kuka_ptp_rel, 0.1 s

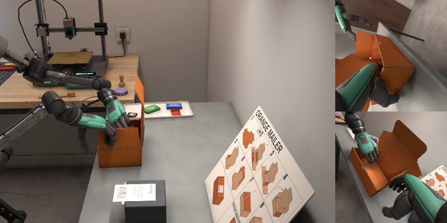R joints 23 29 -18 111 39 -75 -1, 509 -147 970, 9 5 -99, 86 51 10, 56, tips 15 12 124, 21 82 125, 4 83 125, -12 83 122, -28 85 109. L joints 40 31 -45 81 70 -47 -80, 587 95 880, 57 -2 -82, 0 100 -2, 44, tips 16 -17 124, 21 -76 125, 5 -76 125, -12 -77 121, -28 -79 109. Torso joints 330. Base. Camera 691 -1222 1571, 4 91 -41, 100 -4 -1

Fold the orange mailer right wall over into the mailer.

R: PTP_REL {A1 3.97, A2 0.10, A3 -0.93, A4 -5.43, A5 7.22, A6 -0.75, A7 -9.30}
R: GRIP(56.2)
L: PTP_REL {A1 0.01, A2 -0.02, A3 0.01, A4 -0.09, A5 0.07, A6 0.00, A7 -0.09}
L: GRIP(43.8)
L: SET_index({index_x 0.9, index_y -1.2, index_z 0.7})
